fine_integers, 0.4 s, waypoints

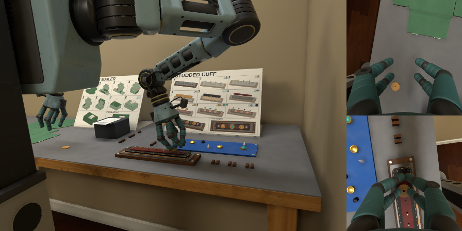R 296 -253 54, -6 -33 -94, -98 18 0, 0, tips 19 -5 130, 19 8 131, -19 14 131, -19 -15 131. L 344 322 92, -4 34 -94, 99 12 0, 43, tips 19 30 131, 19 -30 131, -19 -30 131, -19 30 131. Base. Camera -368 -504 293, 91 35 -20, 35 -94 -6
29592,-25333,5417,18274,-21946,3185,0,1859,-539,13019,1857,761,13069,-1857,1389,13059,-1857,-1488,13098,34421,32245,9218,-18998,-21340,-3341,4299,1857,2955,13084,1857,-2964,13109,-1857,-2956,13115,-1857,2976,13082,0,0,0

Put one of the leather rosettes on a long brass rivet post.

29582,-25293,4801,18256,-21959,3189,44,1859,-332,12930,1857,444,12859,-1857,899,12890,-1857,-1035,12884,34406,32228,9231,-18995,-21339,-3346,4371,1857,3036,13084,1857,-2999,13114,-1857,-2991,13120,-1857,3041,13080,0,1,0
